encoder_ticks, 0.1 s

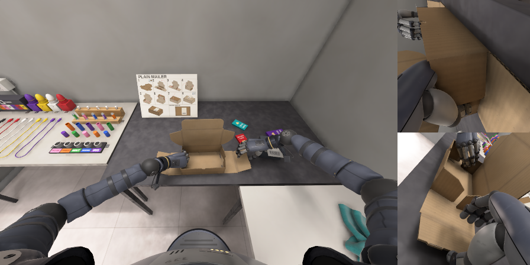R joints 45 53 -64 74 124 -60 -90, 508 -251 53, 3 26 -97, 10 96 26, 55, tips 15 12 124, 21 82 126, 4 82 125, -12 83 122, -28 85 109. L joints 26 41 -60 102 37 -23 -59, 519 89 29, 77 -5 -64, 10 99 4, 0, tips 11 -38 124, 21 -50 126, 5 -50 125, -13 -49 122, -27 -49 110. Torso joints 812. Base. Head 0 48. Camera 126 -1 672, 67 0 -74, 0 -100 0
2558,2649,1319,2890,3456,1364,1024,55,15,12,124,21,82,126,4,82,125,-12,83,122,-28,85,109,2339,2519,1361,3204,2472,1786,1375,0,11,-38,124,21,-50,126,5,-50,125,-13,-49,122,-27,-49,110,812,0,0,2048,2047,2594

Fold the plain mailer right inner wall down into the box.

2504,2608,1362,2825,3525,1347,934,58,15,10,124,21,83,126,4,83,125,-12,84,122,-28,86,109,2337,2515,1352,3183,2472,1800,1365,0,18,-71,107,19,-30,115,5,-42,120,-11,-44,120,-27,-49,110,811,0,0,2048,2047,2594
